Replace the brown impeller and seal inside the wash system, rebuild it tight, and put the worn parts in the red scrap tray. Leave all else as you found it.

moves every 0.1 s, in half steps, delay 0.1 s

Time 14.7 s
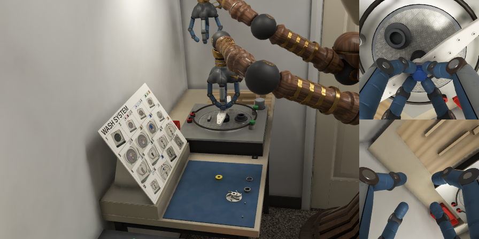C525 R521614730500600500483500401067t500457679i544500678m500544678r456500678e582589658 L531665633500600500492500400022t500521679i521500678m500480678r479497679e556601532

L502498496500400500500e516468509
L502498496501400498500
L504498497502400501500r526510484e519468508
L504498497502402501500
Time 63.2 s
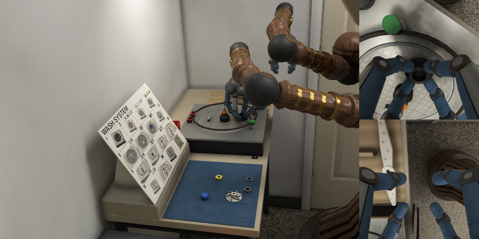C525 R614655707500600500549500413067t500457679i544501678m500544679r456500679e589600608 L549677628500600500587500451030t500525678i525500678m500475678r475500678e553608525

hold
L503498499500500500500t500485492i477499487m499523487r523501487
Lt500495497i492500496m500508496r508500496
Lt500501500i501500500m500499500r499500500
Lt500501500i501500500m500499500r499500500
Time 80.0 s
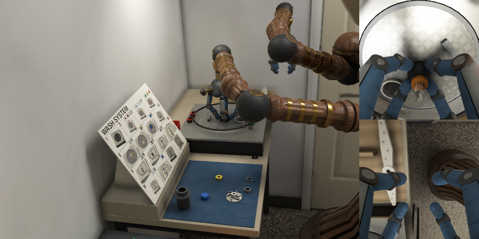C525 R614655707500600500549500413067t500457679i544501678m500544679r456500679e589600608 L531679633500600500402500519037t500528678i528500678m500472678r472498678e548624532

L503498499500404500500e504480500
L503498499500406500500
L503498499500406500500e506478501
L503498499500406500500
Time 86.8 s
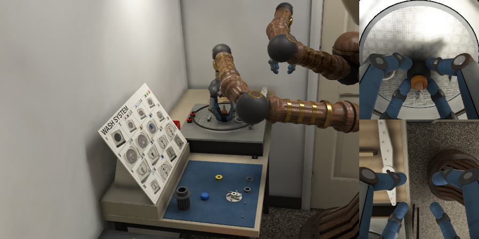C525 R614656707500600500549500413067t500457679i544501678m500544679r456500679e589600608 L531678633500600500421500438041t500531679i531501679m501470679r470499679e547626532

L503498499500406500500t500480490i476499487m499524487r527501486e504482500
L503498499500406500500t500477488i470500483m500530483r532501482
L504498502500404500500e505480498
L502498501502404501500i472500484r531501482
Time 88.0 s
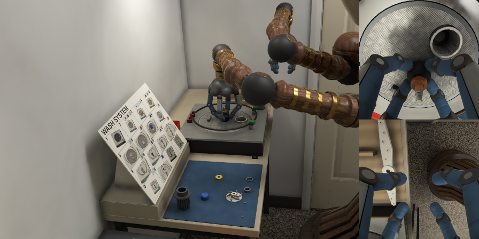C525 R614655707500600500549500413067t500457679i544501678m500544679r456500679e589600608 L532678633500600500596500472037t500528678i528500678m500471678r472499678e552610531

L502498501502404501500e510474503
L502498501502402501500
L502498501499402502500e513470509
L502498501500402500500
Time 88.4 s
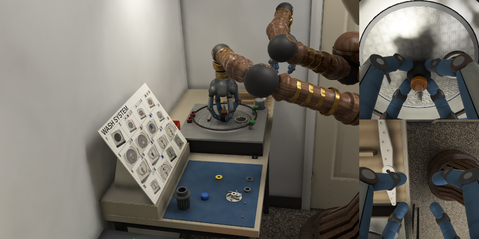C525 R614655707500600500549500413067t500457679i544501678m500544679r456500679e589600608 L532678633500600500590500544037t500528678i528500678m500471678r472499678e555603532

L502498501502400501500e515468506
L503498499501400503500
L503498499499416502500e515472510
L502498501500456500500
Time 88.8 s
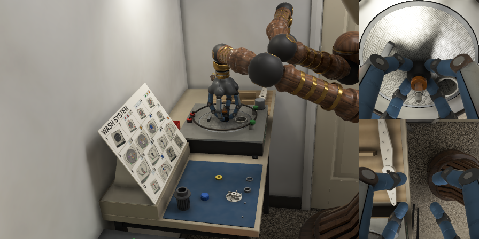C525 R614655707500600500549500413067t500457679i544501678m500544679r456500679e589600608 L532678633500600500536500593037t500528678i529500678m500471678r472499678e558595533

hold
Li472501484m499529483
Lt500480489i474502485m499527484r529501483
Lt500489494i485501492m500516492r517501491
L503498499500502500500t500498499i497500499m500503499r503500499e491514500
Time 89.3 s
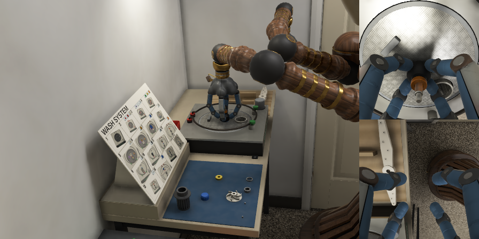C525 R614655707500600500549500413067t500457679i544501678m500544679r456500679e589600608 L531678633500600500525500597037t500528678i528500678m500471678r472499678e560593534

L503500499500506500500t500501500i501500500m500499500r499500500e488524498
L503500499500508500500t500501500i501500500m500499500r499500500e486528497
L503500499500510500500t500502500i501500500m500499500r499500500e484532496
L503500499499518502500t500502500i502500500m500498500r498500500e480542496
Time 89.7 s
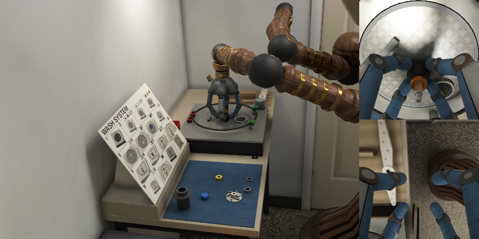C525 R614656707500600500549500413067t500457679i544501678m500544679r456500679e589601608 L532678633500600500528500596041t500530679i531499678m500469678r470499679e558597533

L503500499499536502500t500507500i506501500m500494500r493500500e477548497
L500500500500566500500t500506500i507501500
L500498500500588500500t500504500i505500500m500496500e484540500
L503498499500596500500i501500500r498501500
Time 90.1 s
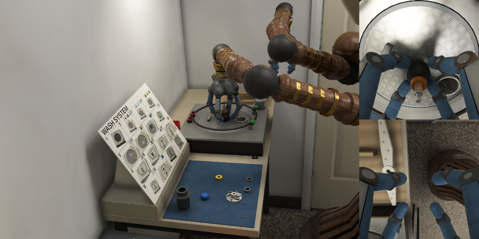C525 R614655707500600500549500413067t500457679i544501678m500544679r456500679e589600608 L531678633500600500556500583051t500536679i535500678m500464678r465499679e554605531

L504498500498596499500e487532502
L502500501498594499500
L502500501500594500500i500500501e490528502
L501498498500594500500
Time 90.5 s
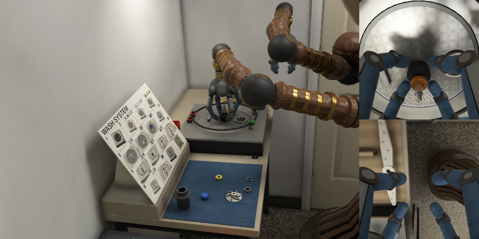C525 R614655707500600500549500413067t500457679i544501678m500544679r456500679e589600608 L532678633500600500597500524054t500537679i537500678m500463678r463500679e551612531

L503498499500594500500e491528504
L502498501499592502500
L502500501499590502500e497508505
L503500499500588500500
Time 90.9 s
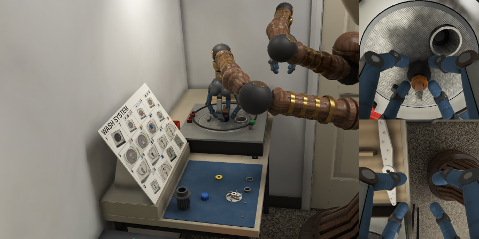C525 R614655707500600500549500413067t500457679i544501678m500544679r456500679e589600608 L531678633500600500589500454054t500537679i537500679m500463678r463500679e549618531

L503496499500590500500e495516504
L503498499500594500500
L502498501500594500500e494522508
L502500501499594502500
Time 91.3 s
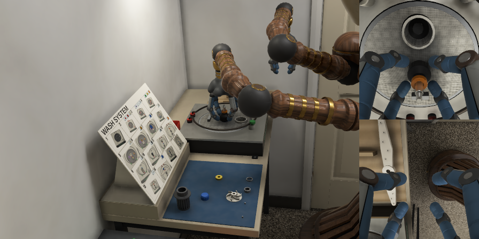C525 R614655707500600500549500413067t500457679i544501678m500544679r456500679e589600608 L532678633500600500538500408054t500537679i537500679m500463678r463500679e549621531

L502498501499594502500e494520506
L503500499498594499500
L503498499500594500500e495518509
L502498501500594500500
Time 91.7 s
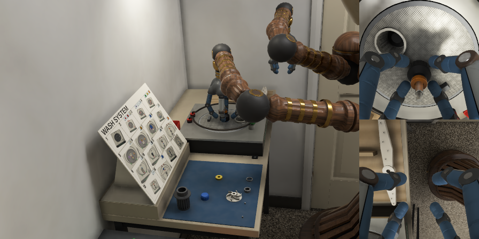C525 R614655707500600500549500413067t500457679i544501678m500544679r456500679e589600608 L531678633500600500467500405054t500537679i537500679m500463678r463500679e547625532

L503498499499594502500e496518507
L504500500499594502500
L504498502500584500500e497514505
L502498501500546500500
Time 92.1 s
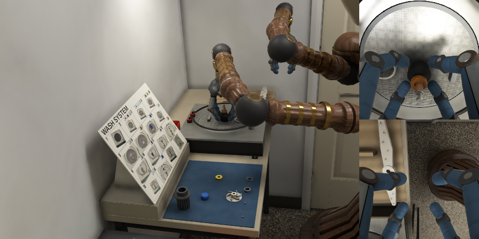C525 R614655707500600500549500413067t500457679i544501678m500544679r456500679e589600608 L532678633500600500413500451054t500537679i537500679m500463678r463500679e547629533

hold
L503500499500500500500
L501500498500500500500
hold
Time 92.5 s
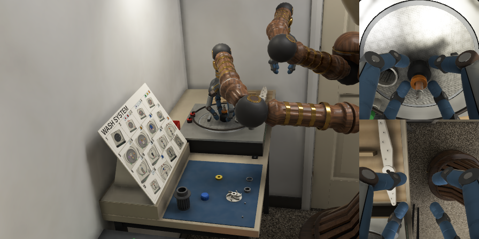C525 R614655707500600500549500413067t500457679i544501678m500544679r456500679e589600608 L532678633500600500405500470054t500537679i537500679m500463678r463500679e547629533

Lt500496500i495500500m500503501r504500500
L503498499500498500500t500495500i494500500m500504501r505500500e502490501
L503498499500494500500t500495500i494500500m500505500r505500500e504480497
L502498501500492500500t500495500i494500500m500506500r505500500e505478496
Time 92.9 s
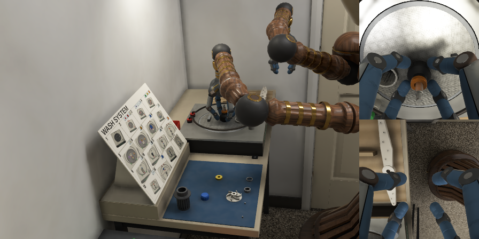C525 R614656707500600500549500413067t500457679i544501678m500544679r456500679e589600608 L531678633500600500405500470049t500533679i534500679m500465679r466500679e547628533

L502498501500490500500t500495500i494500500m500506500r505500500e504482502
L503498499500484500500t500500499i497500500m500506500r505500500e503490499
L503498499502468501500t500498499i495500498m500504499r503500499
L503498499502438501500t500489495i483500491m500515492r515500492
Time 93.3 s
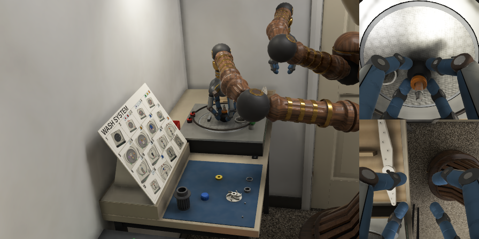C525 R614656707500600500549500413067t500457679i544501678m500544679r456500679e589600608 L531678633500600500408500461041t500530679i530500680m500470680r470500680e548624532

L500498500500416500500t500481491i472499484m500526485r526500485e504484502
L500498500500408500500t500477488i467499480m500531481r532500481
L502498501500404500500t500479488i468499481r530501482e505478503
L503496499500406500500t500479489m499530482
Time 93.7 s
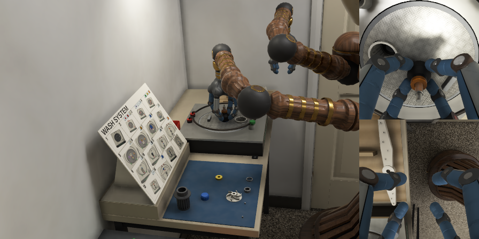C525 R614655707500600500549500413067t500457679i544501678m500544679r456500679e589600608 L531678633500600500451500413037t500528678i528500679m501472679r472499678e549621531

L503498499500412500500
L502498501500412500500
L502496501500408500500
L503498499500406500500
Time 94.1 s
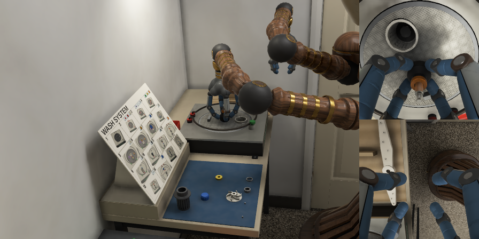C525 R614655707500600500549500413067t500457679i544501678m500544679r456500679e589600608 L531678633500600500519500402037t500528678i528500679m500472678r471500678e550617531

L501498498502406501500e505482498
L501498498501406503500
L503498499499406502500e510472503
L500498500500406500500
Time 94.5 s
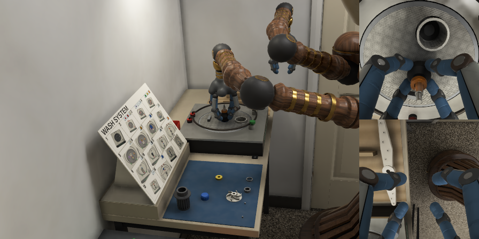C525 R614655707500600500549500413067t500457679i544501678m500544679r456500679e589600608 L532678633500600500579500439037t500528678i528500679m500471678r471500678e551613531

L500498500500404500500r530502483e510474503
L501498498502404501500
L503498499502404501500e512472504
L503498499500402500500
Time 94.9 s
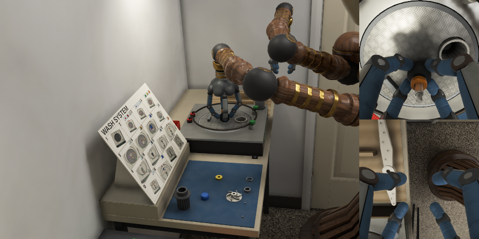C525 R614656707500600500549500413067t500457679i544501678m500544679r456500679e589600608 L531678633500600500600500508037t500528678i528500679m500472678r472500678e553606531

L503498499500402500500e513468509
L503498499499402502500
L503498499500402500500e516468509
L501498498502402501500
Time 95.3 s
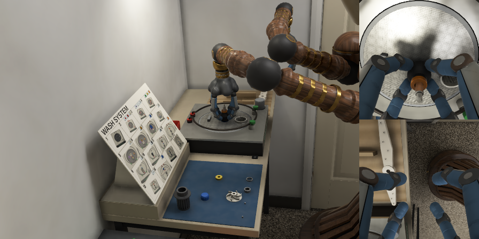C525 R614655707500600500549500413067t500457679i544501678m500544679r456500679e589600608 L531678633500600499574500568037t500528678i528500679m500472678r471500678e557598533

L501496498500416500500
L503492499500454500500
L503492499e495508502
Lt500480490i470499483m499529484r528502484
